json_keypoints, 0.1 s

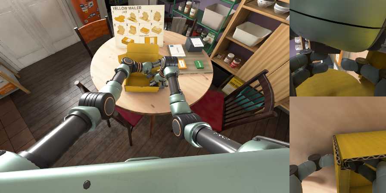R 595 -125 764, 10 16 -98, 5 98 17, 5, tips 0 -12 128, 12 10 128, -12 10 129. L 655 -158 863, 14 -92 -35, -2 35 -93, 19, tips 0 13 125, 12 -23 130, -12 -22 130. Base. Camera 119 -4 1396, 55 -4 -84, -8 -100 0
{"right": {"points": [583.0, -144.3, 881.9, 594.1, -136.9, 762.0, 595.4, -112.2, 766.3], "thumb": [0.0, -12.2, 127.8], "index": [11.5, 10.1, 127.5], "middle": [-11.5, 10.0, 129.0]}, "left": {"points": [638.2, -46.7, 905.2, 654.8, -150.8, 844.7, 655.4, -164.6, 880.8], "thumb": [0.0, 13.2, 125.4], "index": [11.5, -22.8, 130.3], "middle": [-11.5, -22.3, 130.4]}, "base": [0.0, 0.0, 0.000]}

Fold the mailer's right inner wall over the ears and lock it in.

{"right": {"points": [583.6, -145.1, 878.6, 594.1, -134.6, 759.1, 595.1, -115.0, 762.6], "thumb": [0.0, -5.3, 125.3], "index": [11.5, 1.5, 121.2], "middle": [-11.5, 2.5, 124.4]}, "left": {"points": [634.6, -44.1, 887.8, 649.8, -144.1, 815.9, 651.7, -166.4, 875.3], "thumb": [0.0, 38.8, 132.5], "index": [11.5, -22.8, 129.9], "middle": [-11.5, -22.3, 130.0]}, "base": [-0.1, 0.1, 0.000]}
